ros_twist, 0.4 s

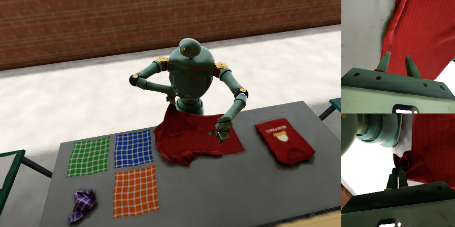R 331 -119 859, -19 -9 -98, 90 38 -21, 5. L 645 294 932, -1 1 -100, -91 -41 1, 41. Base. Camera 1270 144 1955, -60 -18 -78, -23 97 -4

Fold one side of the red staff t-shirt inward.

right_twist: {linear: {x: 0.000, y: 0.000, z: 0.000}, angular: {x: 0.00, y: 0.00, z: 0.00}}
right_gripper: {position: 0.006}
left_twist: {linear: {x: 0.045, y: 0.027, z: -0.187}, angular: {x: 0.00, y: 0.00, z: 0.00}}
left_gripper: {position: 0.039}
cmd_vel: {linear: {x: 0.000, y: 0.000}, angular: {z: 0.000}}
